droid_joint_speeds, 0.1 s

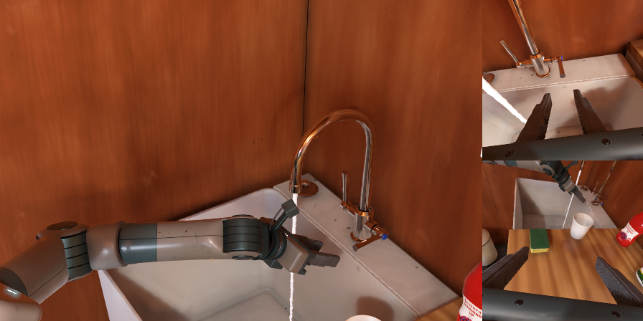R joints 49 40 -26 126 -98 80 -9, 566 -105 176, 31 74 -60, 94 -32 10, 128. L joints 56 47 -55 97 -153 64 50, 826 357 43, 81 8 -58, 7 -100 -4, 43. Torso joints 687. Camera 20 -638 1122, 43 71 -55, 85 -53 -1

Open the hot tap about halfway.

[0.00, 0.00, 0.00, -0.01, 0.00, 0.00, 0.00, 0.00, -0.28, 0.56, 0.19, 0.32, 0.08, -0.47, 0.11, 0.67, 0.000]
